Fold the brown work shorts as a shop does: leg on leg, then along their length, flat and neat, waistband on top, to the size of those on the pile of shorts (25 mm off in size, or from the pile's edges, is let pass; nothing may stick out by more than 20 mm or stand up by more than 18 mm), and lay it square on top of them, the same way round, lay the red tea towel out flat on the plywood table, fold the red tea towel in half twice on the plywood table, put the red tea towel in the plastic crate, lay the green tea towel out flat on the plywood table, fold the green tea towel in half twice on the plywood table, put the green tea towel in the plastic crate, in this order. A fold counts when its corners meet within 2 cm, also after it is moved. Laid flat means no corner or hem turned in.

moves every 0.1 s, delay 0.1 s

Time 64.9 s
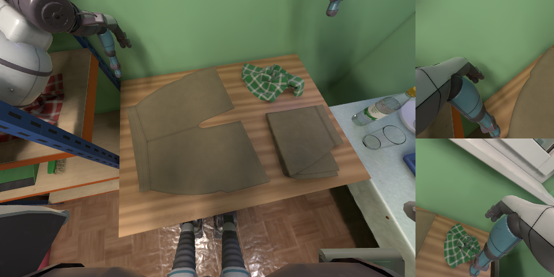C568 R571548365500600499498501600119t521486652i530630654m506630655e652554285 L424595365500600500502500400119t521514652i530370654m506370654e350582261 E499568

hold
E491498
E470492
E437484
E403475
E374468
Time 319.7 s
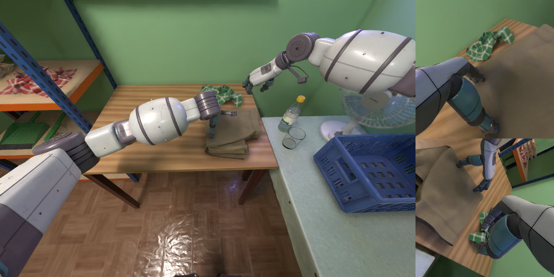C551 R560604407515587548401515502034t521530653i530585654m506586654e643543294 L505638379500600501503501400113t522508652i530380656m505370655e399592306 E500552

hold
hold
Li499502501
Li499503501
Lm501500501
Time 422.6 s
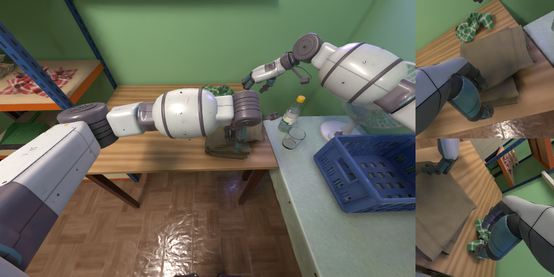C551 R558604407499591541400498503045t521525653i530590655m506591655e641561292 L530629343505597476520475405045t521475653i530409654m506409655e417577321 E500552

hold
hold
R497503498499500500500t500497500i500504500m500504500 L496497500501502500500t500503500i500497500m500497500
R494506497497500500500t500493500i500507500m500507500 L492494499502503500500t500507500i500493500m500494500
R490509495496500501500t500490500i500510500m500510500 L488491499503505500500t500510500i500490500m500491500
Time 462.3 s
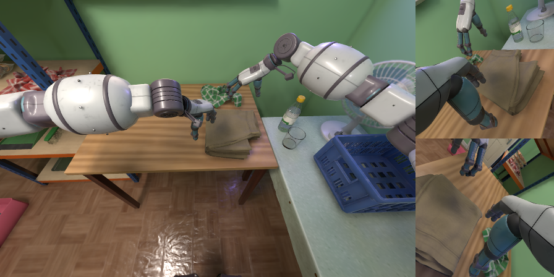C551 R546609406499596527400499498119t522486652i530629653m506631654e631563302 L495614353504600506443507418091t521498654i530387655m505387654e365554298 E500552

R514488501504503501500e512493491 L469499496503501498500
R512489501504502501500 L472499497503501498500
R511491501503502501500 L477499498503501498500
R507494501502501500500 L483501498
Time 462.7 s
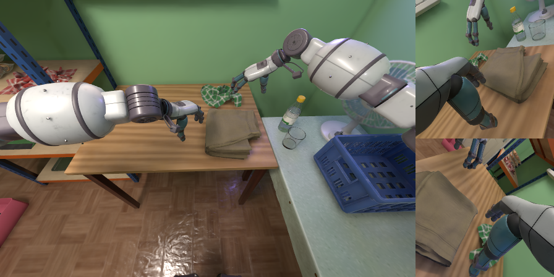C551 R551604407499595532400498501119t522486652i530629653m506631654e636561298 L483614352508599511443513419091t521498654i530387655m505387654e354554285 E500552

R505496501 L490501499
L496500500500500500500
hold
hold
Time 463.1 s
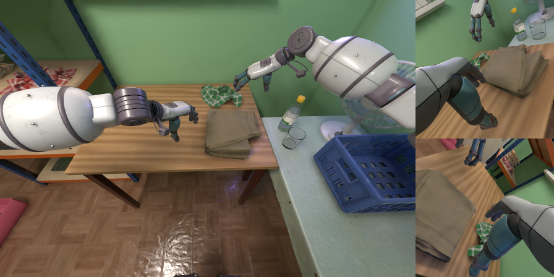C551 R554602407499594534400498502119t522486652i530629653m506631654e637560297 L478614351509599512442515420091t521498654i530387655m505387654e350554280 E500552

L499502502501502498500i500501500m500501500e497496497
L496504503502505496500t500497500i500505500m500505500e494498491
L493506504504508494500t500493500i500508500m500508500e491500485
L492508504504510493500t500491500i500510500m500510500
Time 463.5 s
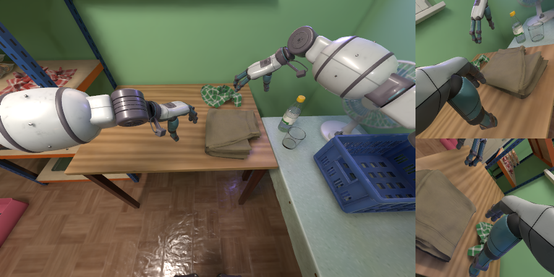C551 R553602407499594534400498502119t522486652i530629653m506631654e637560297 L477615352513598514439519423086t521496654i530390655m505390654e349553278 E500552

L492509505505510492500t500490500i500510500m500510500
L493509507505510491500t500490500i500505500m500505500
L493510506504510491500t500491500i500505500m500505500
L493510506504511492500t500499500m500502500
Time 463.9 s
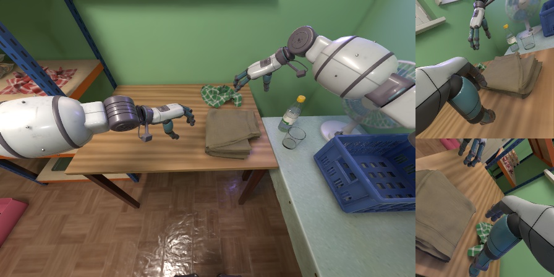C551 R553602407499594534400498502119t522486652i530629653m506631654e637560297 L475618355526595518432531434064t521484654i530400655m505400655e345553272 E500552

L494509506504510493500t501489499i500511499m500507499
L496507505504509493500t500500499i500502500m500502500
L497507505503507494500t500496500i500503500m500502500e502487506
L498506506503505496500t500503500i500497500m500499500e501507500
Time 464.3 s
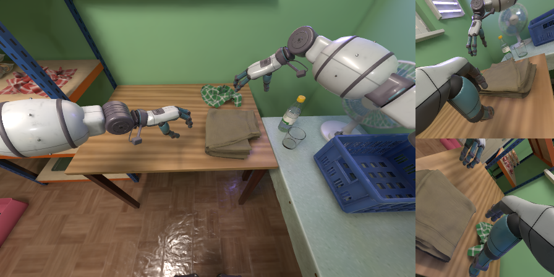C551 R553602407499594534400498502119t522486652i530629653m506631654e637560297 L473621357538591519427542446052t522478653i530407654m506405654e344548271 E500552

L498506504502504497500t500501500e499528491
L498505502502504497500
L497504502502504496500
L498505502502505496500e501529490
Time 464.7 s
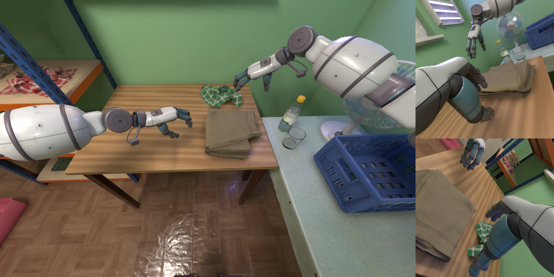C551 R553602407499594534400498502119t522486652i530629653m506631654e637560297 L473623359543588519426547451055t522479653i530405654m505404654e344555269 E500552

L498508503503506495500e502534488
L499508504504506493500e504536488
L498510505505506491500e507540488
L498511506506507490500
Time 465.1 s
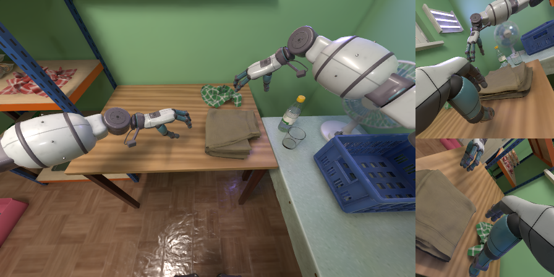C551 R553602407499594534400498502119t522486652i530629653m506631654e637560297 L472626360552583519427555459055t522480653i530405654m505404654e345568265 E500552

L498513507506508490500
L499514507506508490500e519551489
L499514508506507490500e523553490
L499516507506507489500e527552491
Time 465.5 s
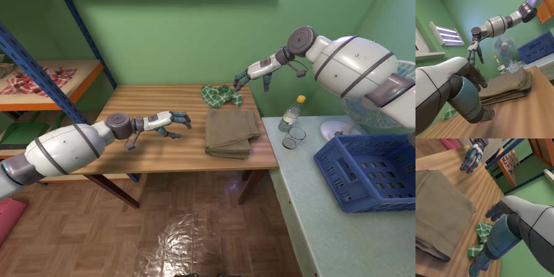C551 R553602407499594534400498502119t522486652i530629653m506631654e637560297 L472630363565573520432568472055t522480653i530405654m505404654e350586260 E500552

L499515507506507490500e529547494
L500513507505507491500e530542496
L500512506504505493500e527534499
L501509504503504495500e521525500
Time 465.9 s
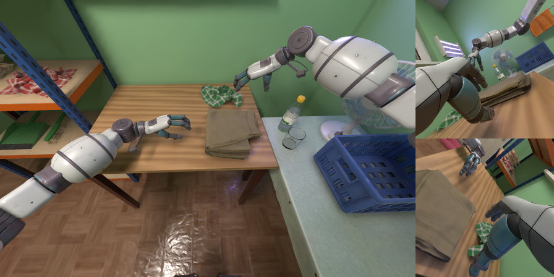C551 R553602407499594534400498502119t522486652i530629653m506631654e637560297 L472635365576562518440578484055t522480653i530405654m505404654e361605257 E500552

L501505502502503497500e513514501
hold
L500500501
hold
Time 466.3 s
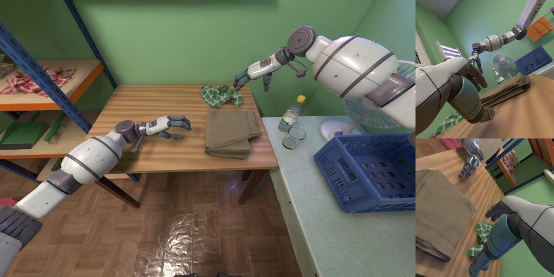C551 R553602407499594534400498502119t522486652i530629653m506631654e637560297 L472637366579558517443581488055t522480653i530405654m505404654e367612257 E500552

hold
L501497500499498501500
L502493501497496503500e494496497
L503488501495494506500e490492496
L504483502493492508500e485484498
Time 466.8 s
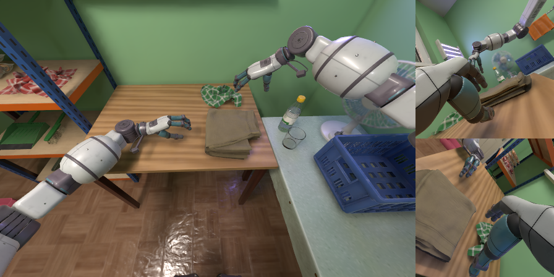C551 R553602407499594534400498502119t522486652i530629653m506631654e637560297 L472636366578560518442580485055t522480653i530405654m505404654e366611257 E500552

L505481502492490509500
L506481503492490509500
L506483503492490510500
L507483504492490510500
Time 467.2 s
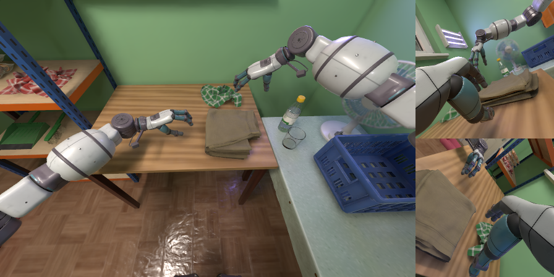C551 R553602407499594534400498502119t522486652i530629653m506631654e637560297 L474630368567571520435570469055t522480653i530405654m505404654e359602258 E500552

L507485504492489509500
L507487504492490509500e487455521
L507489504492490509500e492458522
L508491504493491508500
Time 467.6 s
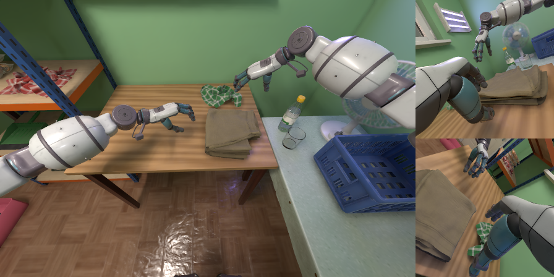C551 R553602407499594534400498502119t522486652i530629653m506631654e637560297 L476624369554582519432556452055t522480653i530405654m505404654e352583266 E500552

L509493505493491508500e502478519
L509496506492490508500e507495515
L510497506492488508500
L510498507494486507500
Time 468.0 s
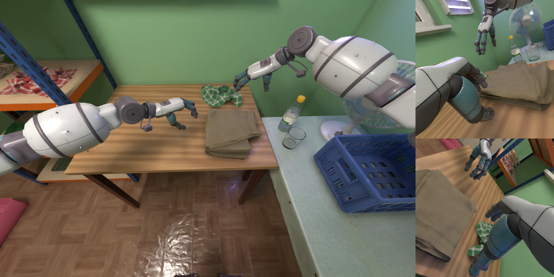C551 R553602407499594534400498502119t522486652i530629653m506631654e637560297 L479622371542589516434542438055t522480653i530405654m505404654e352574273 E500552

L511499508495486507500
L512500508494486506500
L513500508494486506500
L513501509495485506500
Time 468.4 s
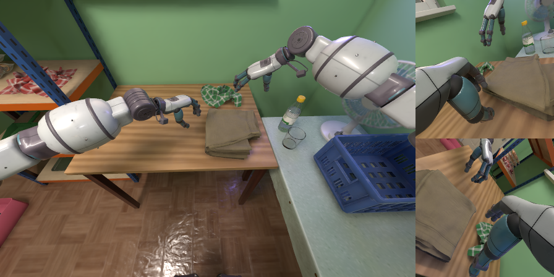C551 R553602407499594534400498502119t522486652i530629653m506631654e637560297 L483621374530594515443530423055t522480653i530405654m505404654e358579279 E500552

L515501509495486506500
L515501509494486506500
L516501509494486506500
L517503510495486506500
